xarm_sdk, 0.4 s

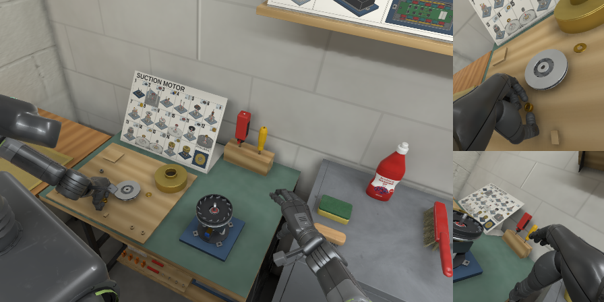R 553 -189 153, 34 55 -76, 50 58 64, 96, tips 15 -12 123, 21 106 124, 4 106 125, -13 107 122, -28 104 102. L 327 342 4, 0 0 -100, -83 -56 0, 12, tips 17 -28 107, 17 -66 107, 6 -43 74, -10 -40 66, -22 -39 60. Base. Camera -24 -387 868, 63 43 -64, 61 -79 7
right.set_servo_cartesian([553.0, -188.7, 152.8, 139.8, -4.3, 142.9])
right.set_gripper_position(850)
right.move_thumb(14.9, -12.1, 123.1)
right.move_index(21.1, 105.7, 124.2)
right.move_middle(4.0, 106.3, 125.3)
right.move_ring(-12.5, 106.7, 121.6)
right.move_little(-28.1, 104.4, 102.2)
left.set_servo_cartesian([327.1, 341.7, 3.6, -179.9, -0.2, -55.8])
left.set_gripper_position(102)
left.move_thumb(16.9, -28.1, 106.5)
left.move_index(17.4, -66.1, 107.4)
left.move_middle(6.1, -43.3, 74.1)
left.move_ring(-10.2, -40.0, 66.3)
left.move_little(-21.7, -39.2, 59.9)
base.move(0.0, 0.0, 0.0)

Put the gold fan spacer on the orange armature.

right.set_servo_cartesian([553.3, -188.5, 152.6, 139.8, -4.4, 142.9])
right.move_thumb(14.9, -12.0, 123.1)
right.move_ring(-12.6, 106.7, 121.6)
left.set_servo_cartesian([326.5, 341.8, 2.4, -180.0, -0.1, -55.8])
left.set_gripper_position(44)
left.move_thumb(17.0, -31.2, 106.4)
left.move_index(18.7, -58.9, 107.6)
left.move_middle(6.8, -43.3, 74.4)
left.move_ring(-10.3, -39.9, 66.4)
left.move_little(-21.3, -38.4, 59.5)
base.move(-0.1, 0.0, 0.0)
